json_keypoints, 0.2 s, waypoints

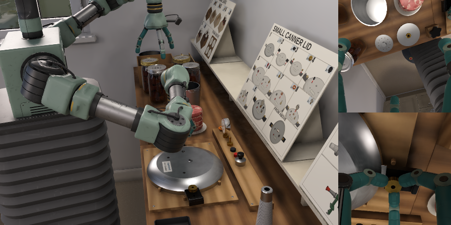R 449 -103 34, 1 0 -100, 53 85 1, 19, tips 0 -19 131, 15 7 132, -15 8 131. L 459 162 299, 0 0 -100, 0 -100 0, 142, tips 0 82 147, 71 -41 147, -71 -41 147. Base. Camera 129 -1177 673, 24 87 -43, 96 -29 -5
{"right": {"points": [448.2, -103.4, 153.7, 438.6, -119.6, 33.5, 459.5, -86.1, 33.8], "thumb": [0.0, -19.5, 131.3], "index": [14.9, 6.9, 131.8], "middle": [-15.3, 8.0, 131.2]}, "left": {"points": [459.4, 161.6, 418.7, 459.2, 80.6, 298.6, 459.2, 242.7, 298.7], "thumb": [0.0, 82.0, 146.6], "index": [71.1, -41.0, 146.5], "middle": [-71.1, -41.0, 146.5]}, "base": [0.0, 0.0, 0.000]}

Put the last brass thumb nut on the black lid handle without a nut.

{"right": {"points": [448.1, -103.6, 152.4, 441.3, -112.8, 32.3, 456.4, -93.4, 32.5], "thumb": [0.0, -16.5, 130.4], "index": [10.0, 4.7, 128.9], "middle": [-12.1, 4.3, 129.4]}, "left": {"points": [459.3, 161.5, 418.6, 459.1, 80.5, 298.5, 459.1, 242.6, 298.7]}, "base": [0.0, -0.2, 0.000]}
